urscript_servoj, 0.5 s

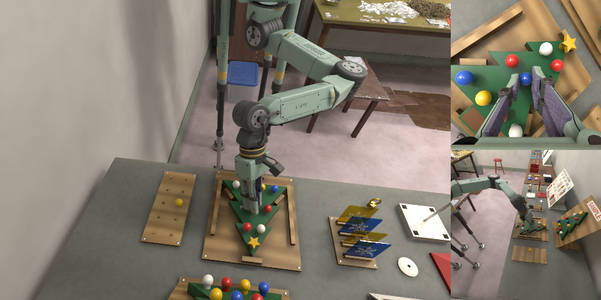R joints -39 87 87 105 118 88 -109, 814 -91 819, 43 9 -90, 64 -73 23, 20. Torso joints 620. Camera 1128 -213 1392, -66 7 -74, 6 100 4
servoj([-0.6811, 1.5149, 1.5250, 1.8259, 2.0544, 1.5275, -1.9040])
rq_move(212)
set_torso([0.620])

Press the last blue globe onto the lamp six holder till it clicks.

servoj([-0.6801, 1.5151, 1.5251, 1.8236, 2.0523, 1.5281, -1.9028])
rq_move(181)
